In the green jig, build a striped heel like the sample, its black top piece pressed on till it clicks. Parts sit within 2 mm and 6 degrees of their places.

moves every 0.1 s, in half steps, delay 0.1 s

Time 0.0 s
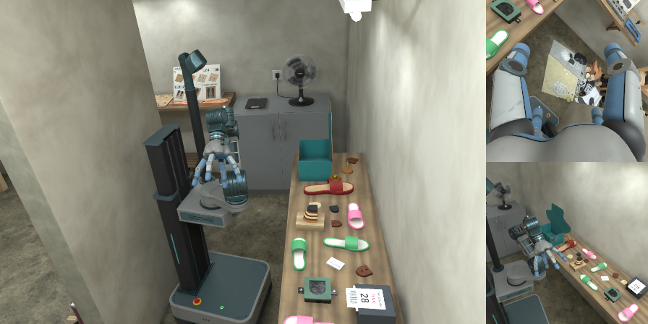C530 R456688546493573432403510521160t500407658i593500658m500593658r407500658e466683647

hold
R500494500
R500482500e500482500
R500464500e500464500
R500450500e502454498
R500450500e502454496
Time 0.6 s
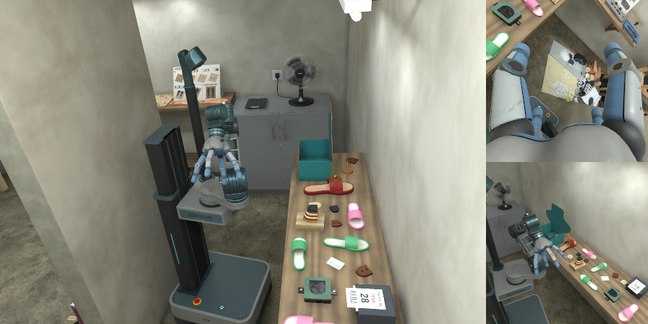C530 R456683546493573432403510521160t500407658i593500658m500593658r407500658e466679647

R500458500e500460498
R500462500e500462500
R500462500e500462502
R500470500e496464506
R500486500e494478506
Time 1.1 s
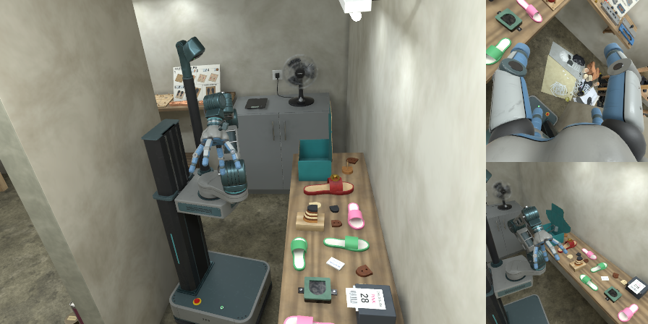C530 R456672546493573432403510521160t500407658i593500658m500593658r407500658e467668646

hold
hold
hold
hold
hold
B502500495
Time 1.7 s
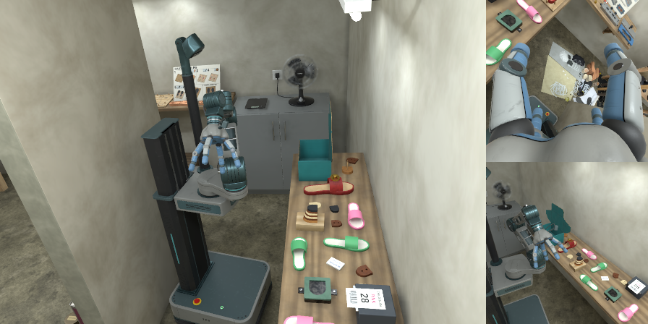C530 R456671546493573432403510521160t500407658i593500658m500593658r407500658e466666647

B505500486
B508500476
R500500498 B510500466
B513499457
B517499449
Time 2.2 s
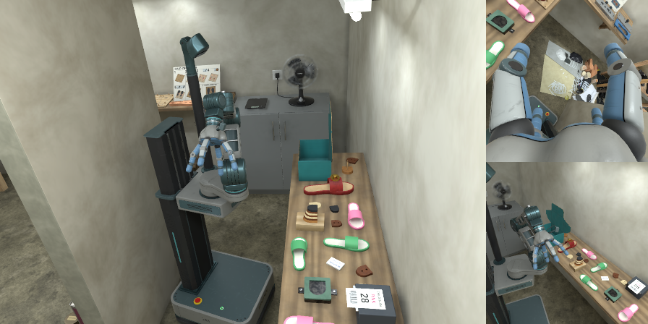C530 R454671543489573433404510527160t500407658i593500658m500593658r407500658e470666643

R500500498 B519499443
B521499437
B523499431
B525498427
B525498423
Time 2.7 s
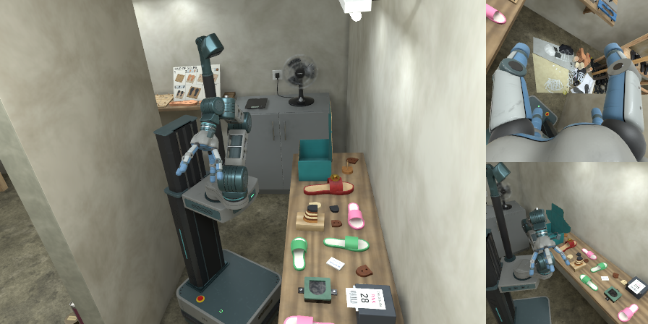C530 R441671533472573438414510550160t500407658i593500658m500593658r407500658e481666627

B526498422
B526498421
B526498421
B526498423
B525498426
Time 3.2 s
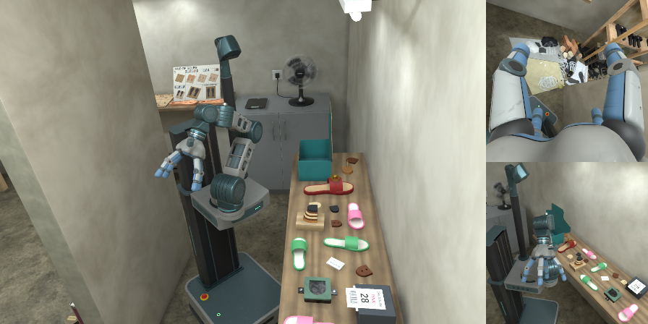C530 R424671525455573449433510574160t500407658i593500658m500593658r407500658e490666603

B524498430
B522498435
B519499442
B517499449
B515499455
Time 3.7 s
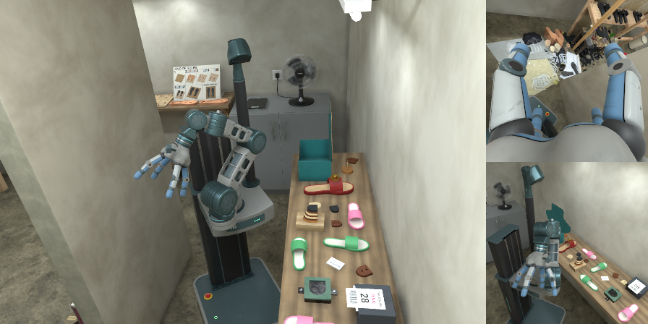C530 R410671523444573461452510587160t500407658i593500658m500593658r407500658e493666581

B512499463
B509499473
B506499483
R502500500
B502499507
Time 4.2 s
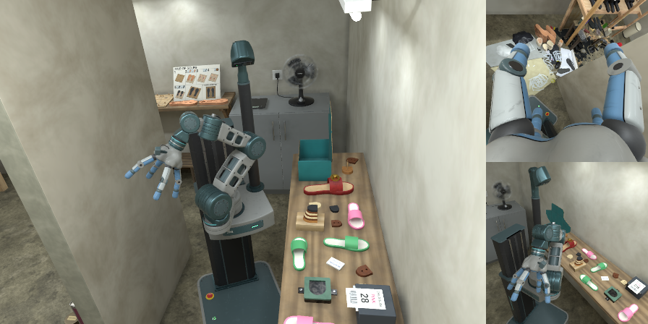C530 R402671523440573469464510593160t500407658i593500658m500593658r407500658e491666570

B504500524
R502500498 B506500542
B508500552
B508500552
R496504488 B506500540
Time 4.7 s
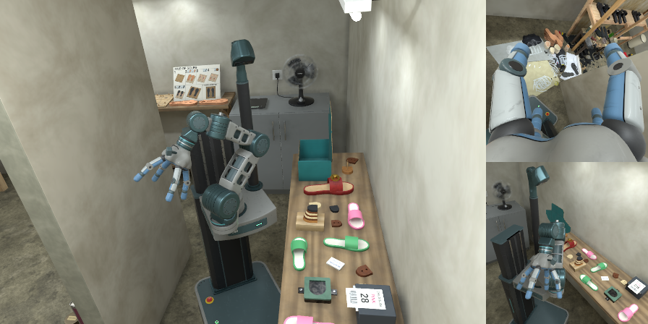C530 R413671515444573461452510587160t500407658i593500658m500593658r407500658e495666572

B503500521
hold
R496502498 B500499499
B501499501
B501499503
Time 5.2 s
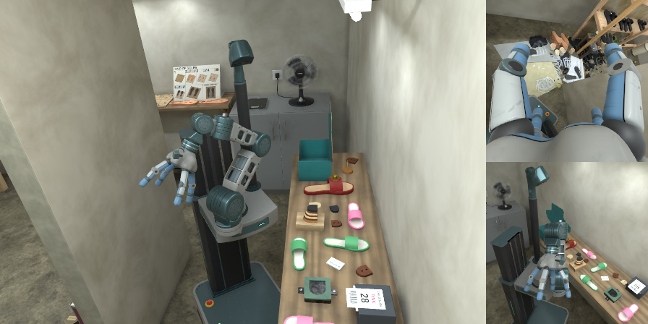C530 R418671510446573458447510584160t500407658i593500658m500593658r407500658e497666573

B501499506
B501499508
B501499510
B502499511
B502499512
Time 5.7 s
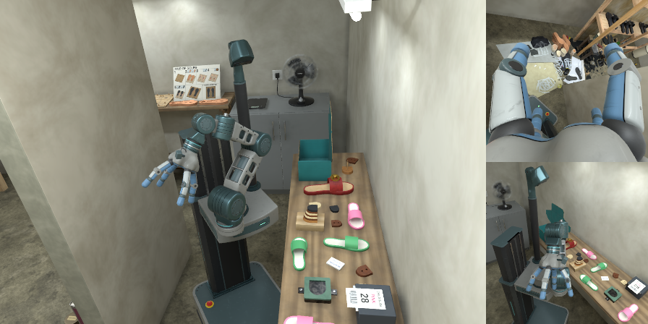C530 R420671509447573457445510583160t500407658i593500658m500593658r407500658e497666574

B502499513
B502499514
B502499515
B503499516
B503499516
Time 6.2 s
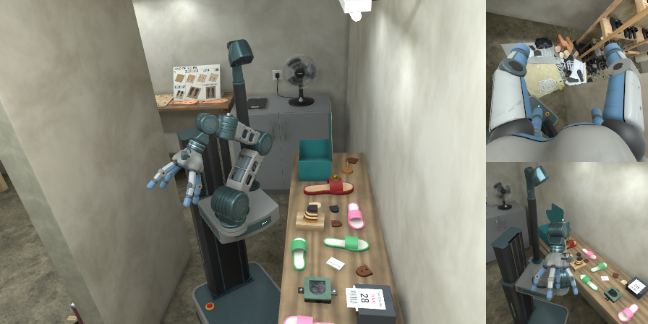C530 R425671506450573454441510580160t500407658i593500658m500593658r407500658e499666575

B503499517
B503499518
B503499518
B503499518
B503499517
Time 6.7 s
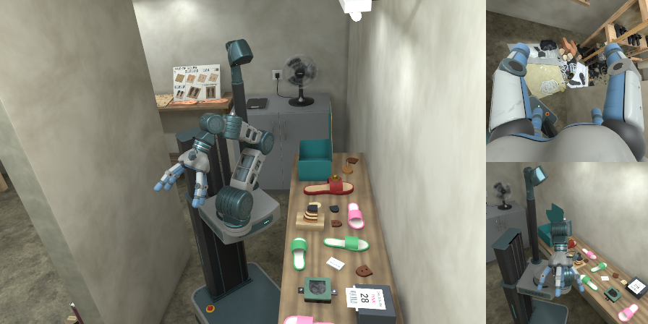C530 R431671503453573451436510576160t500407658i593500658m500593658r407500658e500666576

B503500518
B503500518
B503500517
B502500516
B502500515
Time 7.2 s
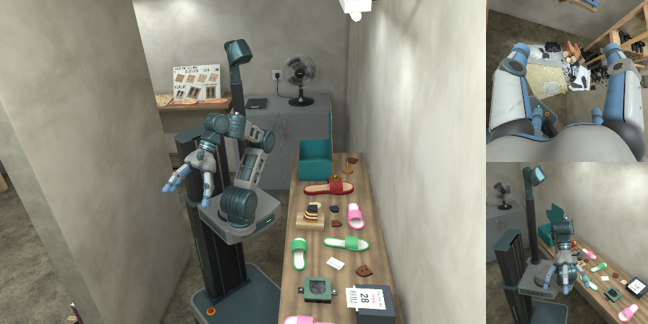C530 R438671500456573448431510572160t500407658i593500658m500593658r407500658e502666578

B503499514
B503499513
B502499514
B502499513
B502499510
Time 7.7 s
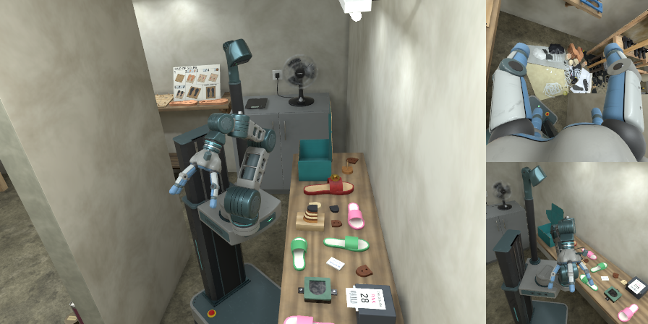C530 R443671499459573445427510568160t500407658i593500658m500593658r407500658e503666580

B502499509
B501499508
B501499507
B501499504
B501499503
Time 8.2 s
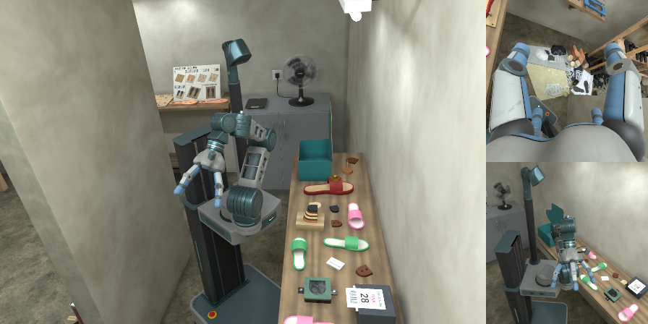C530 R446671498461573444425510565160t500407658i593500658m500593658r407500658e504666581

B501499502
hold
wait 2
B500500500
hold
hold
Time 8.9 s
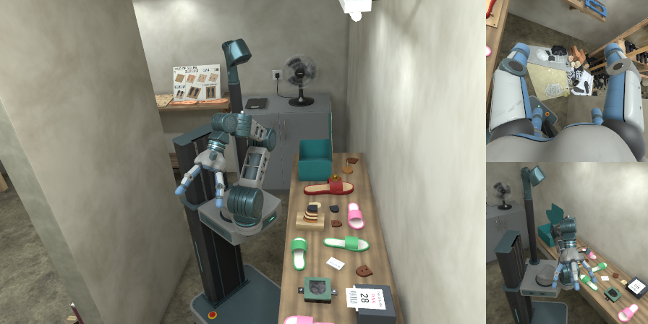C530 R447671497461573444425510565160t500407658i593500658m500593658r407500658e504666581

hold
hold
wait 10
R520514496510494498500t500507500i493500500m500493500r507500500
R542530490522486494500t500512500i488500500m500488500r512500500
R568546485532478492500t500511500i489500500m500489500r511500500
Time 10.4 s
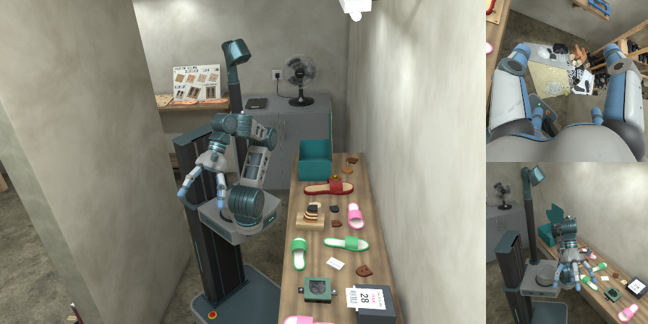C530 R448672497462575445424509564160t500408658i592500658m500592658r408500658e505665580

R584558485536472490500t500511499i489500499m500489499r511500499
R602562487536466486500t500511500i489500500m500489500r511500500
R610560491534464484500t500511500i489500500m500489500r511500500
R616558499530462486500t500512500i488500500m500488500r511500500
R620554505524460486500t500511500i489500500m500489500r511500500
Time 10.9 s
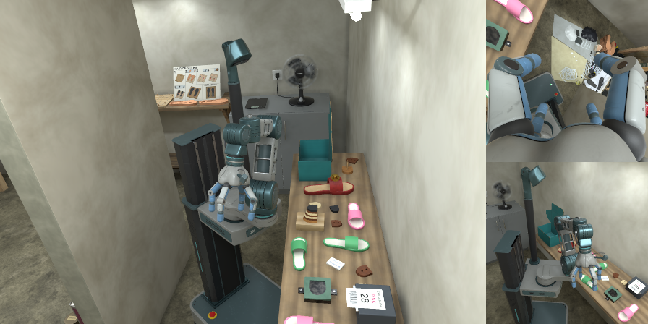C530 R471687494482592464410499543127t500428658i574500658m500574658r426500658e511652579

R612544511518464486500t500511500i489500500m500489500r511500500
R602536515512468488500t500512500i489500500m500489500r511500500
R594528519510470488500t500512500i489500500m500489500r511500500
R588524525508472488500t500505500i489500500m500489500r511500500
R504500502500498500500t500504500i495500500m500495500r505500500
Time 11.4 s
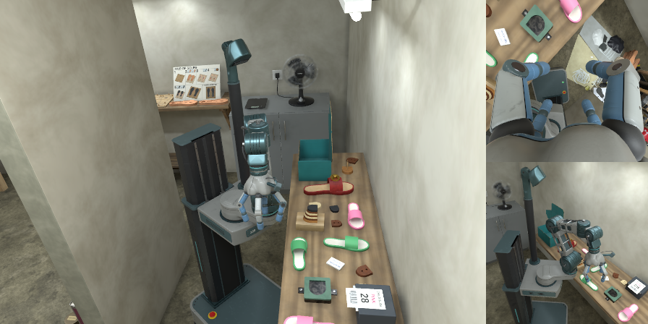C530 R497698497498597476401502517089t500448658i556500658m500556658r444500658e499652583

R504502500t500502500i495500500m500495500r505500500
Rt500505499i496500499m500496499r504500499
Rt500505499i495500499m500495499r505500499
Ri495500499m500495499r505500499
Rt500498500i501500500m500501500r499500500
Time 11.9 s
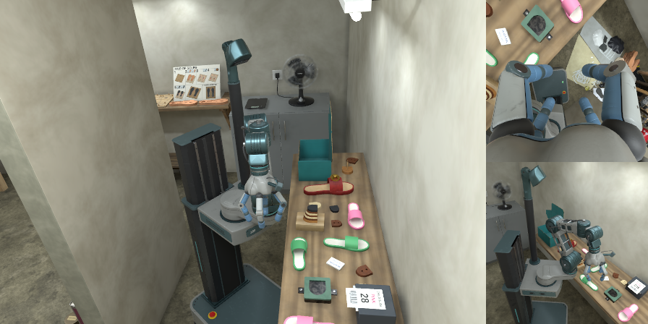C530 R498698497499597476401502515076t500453657i548500657m500548657r451500657e499652583

R504502498t500497501r498500501
R516504492500494500500
R534506484498486500500r499500500
R554510478496478500500
R576514477496472498500
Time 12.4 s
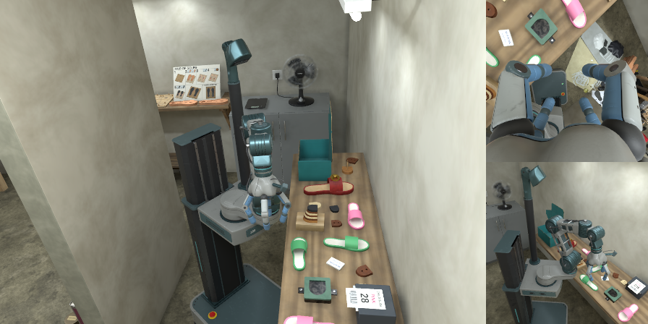C530 R502699495500597475400502509080t500451658i549500657m500549657r450500658e497651582

R600518479494466496500e462488472
R624522487494460494500e462488466
R650526505494454492500e468486460
R670530529494450488500e476486454
R682534557496446486500e484486452
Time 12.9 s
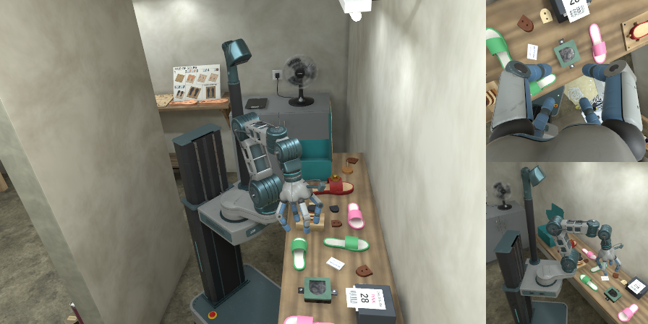C530 R534705493512596473403505475080t500451658i550500657m500550657r450500657e490647573

R683536589500444484500e496488450
R679536621504444482500e506490454
R663536651508444480500e516490458
R641536675512446482500e522490464
R613534687514450484500e528492472
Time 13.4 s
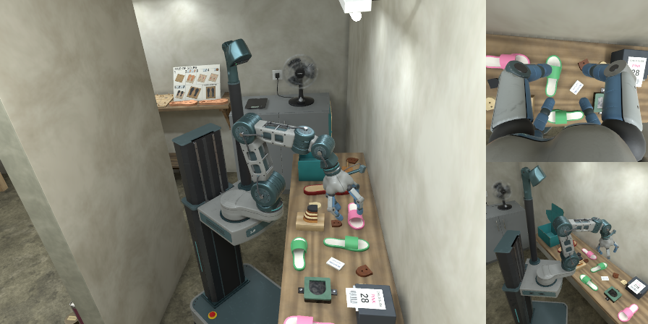C530 R579715522534593488428518433080t500451658i550500657m500550657r450500657e491643561

R583532689516456488500e530496480
R555528678518460490500e530496488
R533524660516464492500e528496494
R515518632514472494500e522498496
R505514600512480496500e518500498
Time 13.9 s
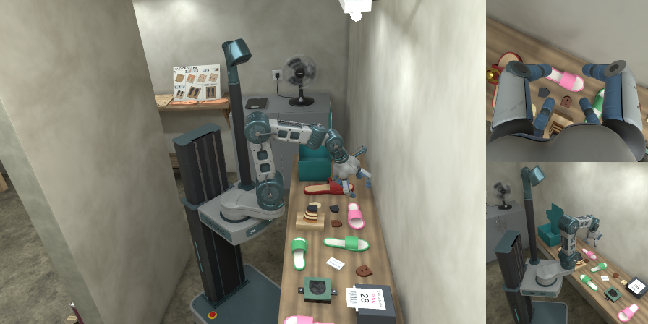C530 R596722568541590513457532415080t500451658i550500657m500550657r450500657e500641557

R499508564508486498500e512500498
R498504530
hold
R500500502502498500500
R500500500
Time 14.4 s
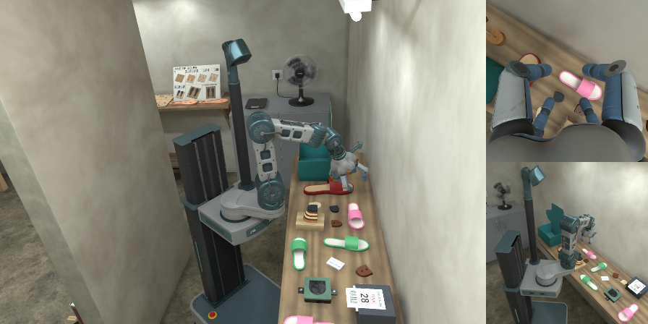C530 R596724580540589520464536414080t500451658i550500657m500550657r450500657e503641557

hold
hold
R502500504t500502500i499500500m500499500r501500500
R512502522502498500500t500512500i488500500m500488500r512500500
R524506546504494502500t500512500
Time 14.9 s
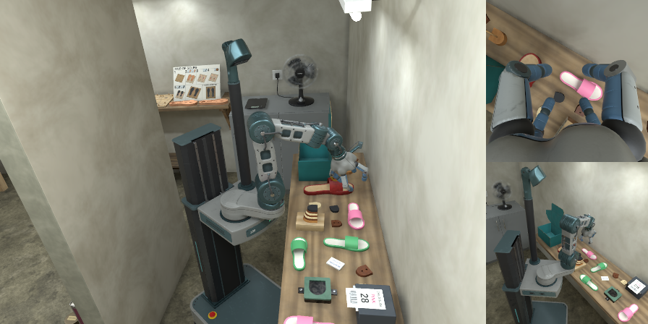C530 R596724581540589521465536414078t500452658i549500657m500549657r451500657e503641557

R533512574506488504500t500513499i488500500m500488500r512500500
R541514596506486504500t500506500i494500500m500494500r505500500
R541514606506486504500t500504500i496500500m500496500r505500500
R537514610506486504500t500499500i499500500m500499500r501500500
R533514612506486506500t500507498i490500497m500490497r510500497
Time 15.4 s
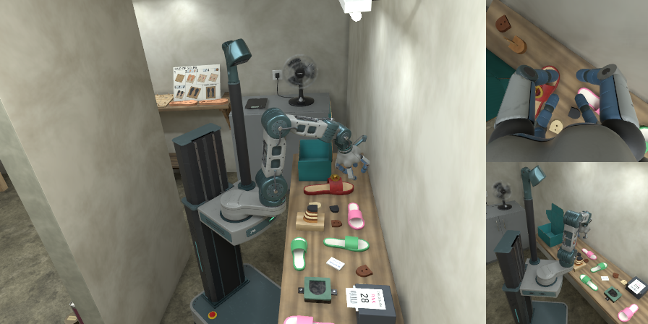C530 R605727603534590529473539412050t500466658i536500657m500536657r465500657e518642564

R529516614504488508500t500501500i497500500m500497500r503500500
R525518614502488508500t500507498i490500497m500490497r510500497
R521518614502488508500t500499500i503500501m500503501r498500501
R517518612500490510500t500498500i502500501m500502501
R517522612500492510500t500496501i504500502m500504502
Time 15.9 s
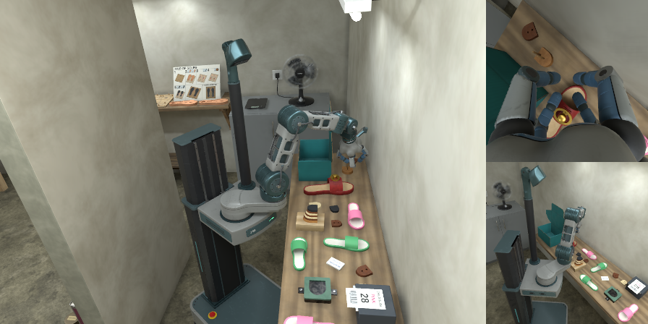C530 R612732634522591534480539410040t500470656i530500656m500530656r471500656e535647579

R515526610498492510500t500498501r498500501
R513532606498492510500
R509540596498494510500
R505548584498496510500
R504544558498498506500
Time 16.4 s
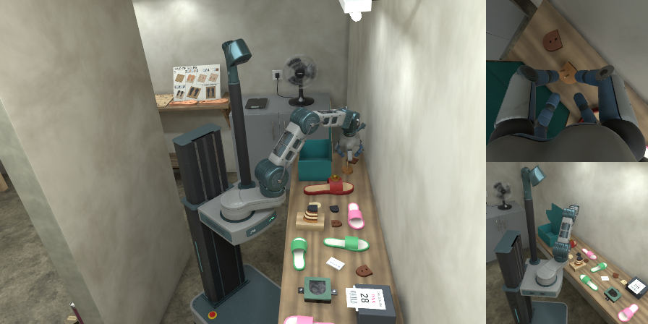C530 R614740661510594533482534408046t500467657i532500657m500532657r468500657e550659599

R502534536
R500518514500500500500
R498506504
hold
hold
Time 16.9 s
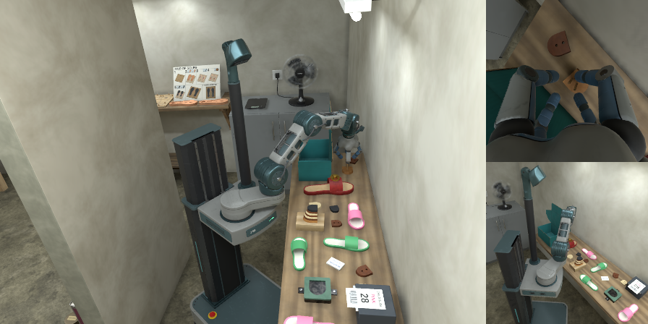C530 R614747668508595532482532407046t500467657i532500657m500532657r468500657e554665607

hold
R500520496t500504500i496500500m500496500r504500500
R500538494t500507497i488500496m500488496r511500496
R500544494t500503500i497500500m500497500r503500500
R500538498t500509497i486500495m500486495r513500495
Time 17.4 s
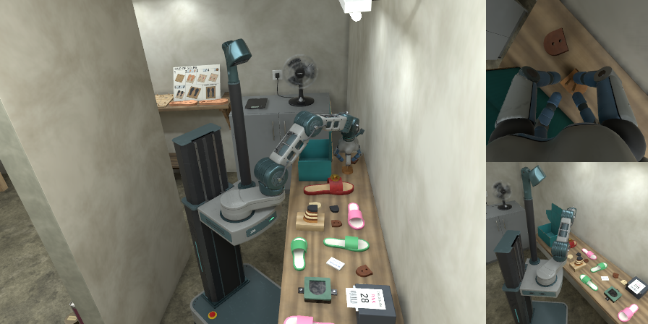C530 R614750667508595532482533407039t500471657i529500657m500529657r471500657e554666607

R500526498t500516493i476500488m500476488r524500488
R500514498t500519490i472500484m500472484r528500484
Rt500493503i512500505m500511504r489500505
Rt500491505i522500510m500514506r478500511
Rt500490505i525500510m500516506r474500511
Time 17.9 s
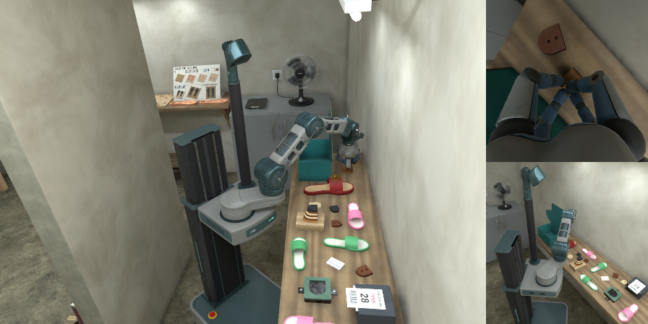C530 R614756666508594532482533407021t500478654i510500649m500518653r491500648e555668607

Rt500496502i511500504m500508503r489500504
Rt500501499i502500500m500501500r498500500
Rt500508499i493500499m500493499r507500499
hold
Rt500506500i494500500m500493500r506500500
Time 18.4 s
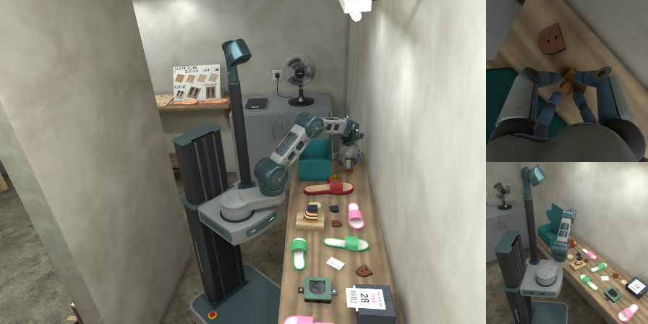C530 R614756666508594532482533407035t500474658i528500658m500528658r473500658e555668607

Rt500506500i495500500m500494500r505500500
Rt500506500i495500500m500495500r505500500
Rt500506500i494500500m500494500r505500500
Rt500501499i494500500m500499499r505500500
Rt500500499i494500500r505500500
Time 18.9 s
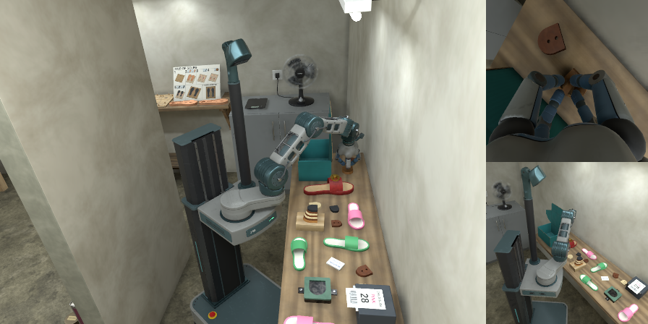C530 R614756666508594532482533407023t500480659i520500658m500523659r480500658e555668607

Ri494500500r505500500
Ri494500500r505500500
Ri494500500r506500500
Ri494500500r506500500
Ri494500500r506500500
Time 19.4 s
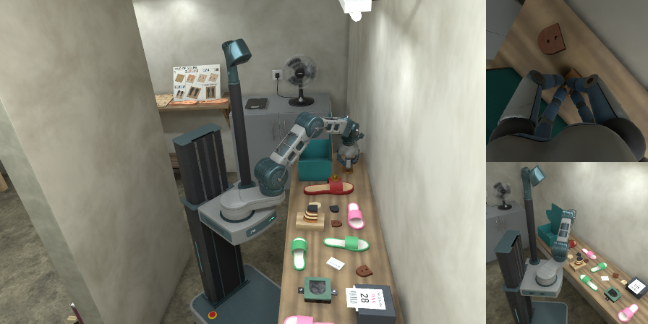C530 R614756666508594532482533407025t500479658i512500658m500523658r487500658e555668607

Rr506500500
Rt500505498i495500497m500494498r505500497
Rt500509496i490500493m500488495r509500493
Rt500512494i486500490m500484492r512500491
Rt500510495i490500493m500488494r508500494
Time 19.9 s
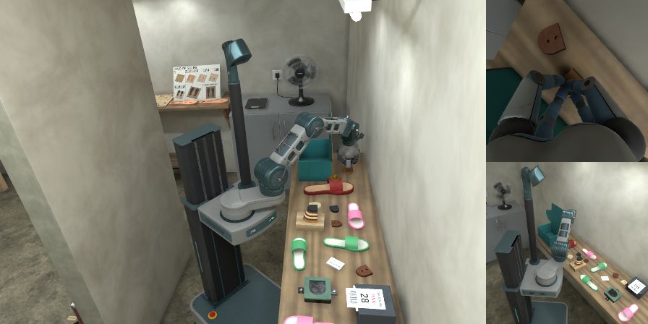C530 R614756666508595532482533407021t500481658i506500656m500521657r494500656e555668607

Rt500508497i494500497m500491496r504500498
Rt500507497i493500496r506500497
hold
hold
R500498500
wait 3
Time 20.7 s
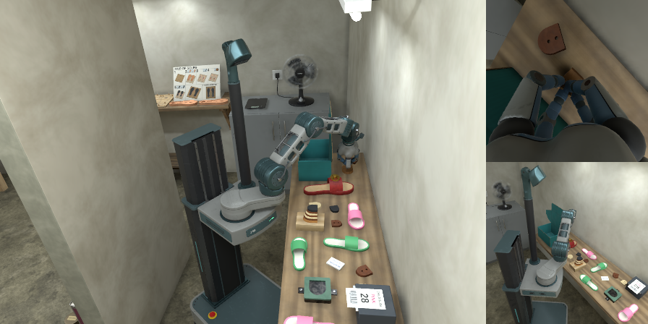C530 R614756666508595532482533407021t500481657i506500656m500521657r495500655e555668607

R500500492
R500500480
R500498466
R498498456i492500495m500492497r506500496
R498500452
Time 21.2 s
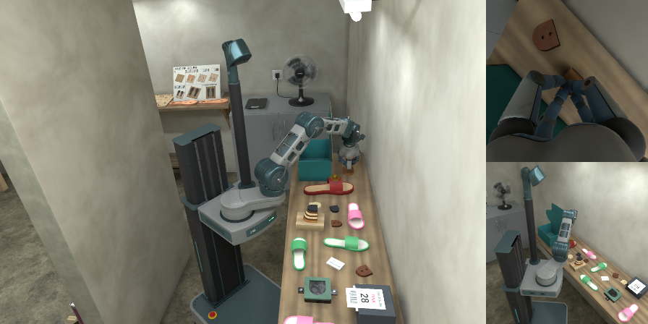C530 R614756663508594532481533407021t500481657i506500656m500521657r495500655e555666605

R498500452
R498500456
R500500460
R500500472
R500502486
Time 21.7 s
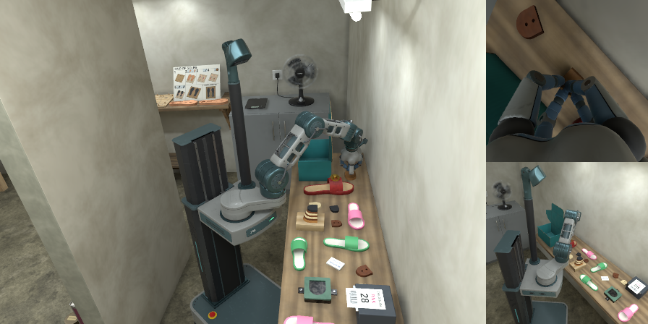C530 R614756650508594532482533407021t500481657i506500656m500521657r495500655e554663597

R500504498
hold
hold
hold
Rt500504498i496500498m500496498r503500498
R500500500t500499500i500500501m500501500r500500501
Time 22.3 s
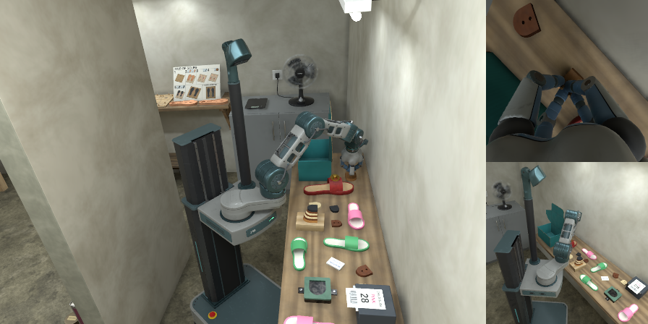C530 R614757649508595532482533407021t500481657i506500656m500521657r495500655e554663596

Rt500498500i502500500m500502500r498500500
Rt500496500i504500500m500504500r496500500
Rt500490500i518500500m500511500r482500500
Rt500478499i536500499m500522500r464500500
Rt500481500i533500501m500520501r468500502
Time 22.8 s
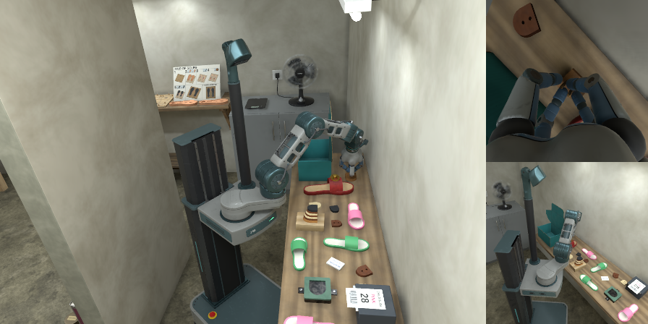C530 R614757650508595532482533407037t500472658i516500657m500528657r484500656e554663596

Rt500489500i521500500m500511500
Ri508500501
hold
R500498500
hold
R500496500
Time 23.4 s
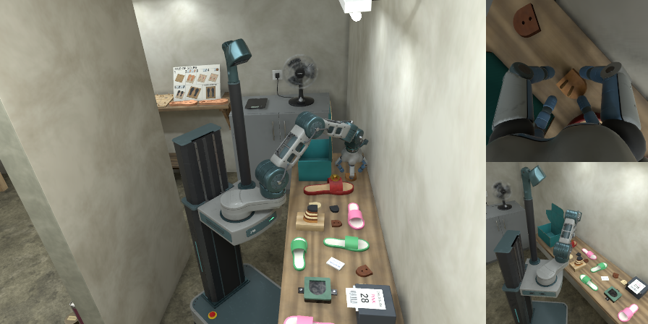C530 R614756650508594532482533407067t500457658i543500658m500543657r457500657e554663596

hold
R500496500
R500496500
R500496498498500500500
R498498498494500502500
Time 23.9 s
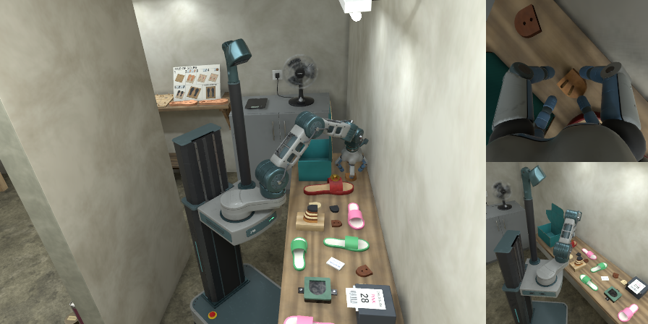C530 R614756649508595532482533407067t500457658i543500658m500543657r457500657e554662596

R498498498490500502500
R500500498486500504500
R500500498484500504500
R500500498482500504500
R500498496480500504500
